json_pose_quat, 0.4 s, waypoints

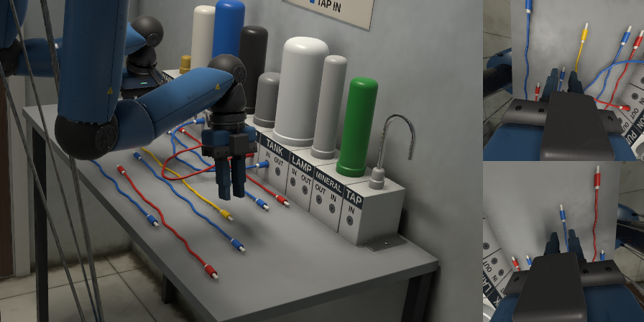R 336 -198 103, 0 -25 -97, -100 0 0, 21. L 334 253 104, 0 26 -97, 100 1 1, 23. Base. Camera -353 -1242 684, 52 77 -38, 85 -53 9
{"right": {"position": [0.336, -0.198, 0.103], "rotation": [0.091, 0.703, -0.699, 0.088], "gripper": 0.021}, "left": {"position": [0.334, 0.253, 0.104], "rotation": [0.091, -0.696, -0.706, -0.095], "gripper": 0.023}, "base": [0.000, 0.000, 0.000]}

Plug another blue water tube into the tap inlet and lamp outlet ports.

{"right": {"position": [0.336, -0.196, 0.103], "rotation": [0.092, 0.703, -0.699, 0.089]}, "left": {"position": [0.334, 0.255, 0.103], "rotation": [0.090, -0.696, -0.706, -0.094]}, "base": [-0.001, -0.024, 0.000]}
